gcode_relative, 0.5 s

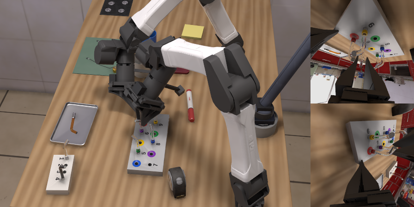R 372 -22 832, -1 65 -76, 0 76 65, 0. L 355 58 877, 52 33 -79, -54 84 -1, 22. Camera 263 930 1832, 4 -70 -71, -100 -5 -1

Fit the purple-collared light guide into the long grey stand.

T2 G91 G1 X-0.2 Y1.3 Z-6.1 A0.5 B0.2 C0.2 S21.9
